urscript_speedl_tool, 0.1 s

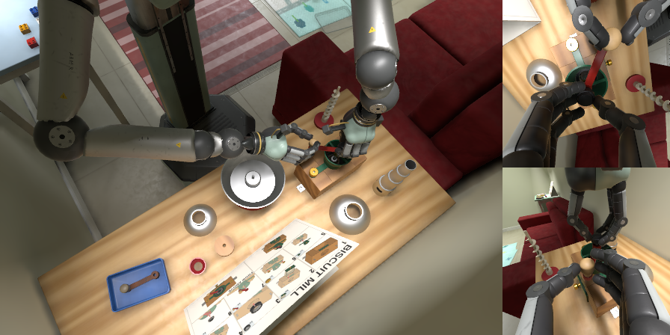R 181 785 398, 93 31 18, 19 0 -98, 20, tips 0 -17 144, 23 15 145, 0 20 147, -23 16 145. L 280 781 391, 0 100 -1, -15 0 99, 20, tips 0 18 145, 23 -11 145, 0 -20 146, -23 -8 144. Base. Camera 977, 2 92 38, 100 -2 0

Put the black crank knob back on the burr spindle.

speedl(in_tool([0.005, 0.012, 0.000, 0.00, 0.00, 0.00]), a=5) # right
rq_move(204) # right
set_thumb([0.000, 0.000, 0.000]) # right
set_index([0.000, 0.000, 0.000]) # right
set_middle([0.000, 0.000, 0.000]) # right
set_ring([0.000, 0.000, 0.000]) # right
speedl(in_tool([-0.006, -0.014, 0.000, -0.06, 0.03, 2.16]), a=5) # left
rq_move(244) # left
set_thumb([0.000, 0.000, 0.000]) # left
set_index([0.000, 0.000, 0.000]) # left
set_middle([0.000, 0.000, 0.000]) # left
set_ring([0.000, 0.000, 0.000]) # left
set_base([0.000, 0.000, 0.00])
